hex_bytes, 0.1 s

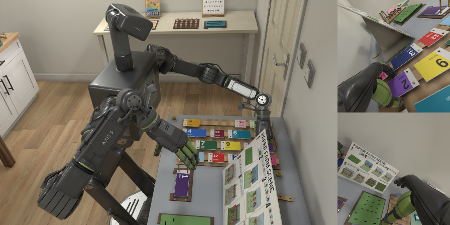R -27 649 601, 0 100 0, 96 0 -30, 96, tips 15 -12 123, 21 106 124, 4 106 125, -13 107 122, -28 104 102. L 346 1044 1004, 0 100 -2, 13 2 99, 64, tips 15 -7 125, 23 -87 125, 7 -86 125, -10 -40 66, -21 -39 60. Base. Camera 1069, -5 63 78, 100 7 0

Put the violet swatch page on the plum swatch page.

800800800800800800000800800800800800800800800800800800800800800800806805817800800800556800800800800800800800800800800800800800800800800800800
